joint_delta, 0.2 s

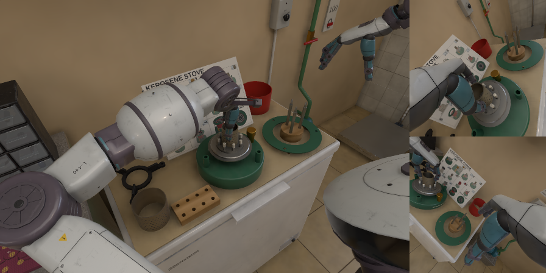R joints 37 104 31 111 110 -76 9, 595 -438 323, -1 0 -100, 94 34 -1, 119, tips 21 -14 152, 30 130 154, 6 130 155. L joints 146 36 -90 114 83 -67 46, 681 -48 183, 0 0 -100, -79 61 0, 31, tips 22 -23 153, 22 -93 154, 9 -55 79. Torso joints 273. Camera 143 308 720, 68 -33 -66, -48 -88 -5

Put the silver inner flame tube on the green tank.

Rt500500500i500500500 L497501499502496502501485t501482497i502517497m500500500
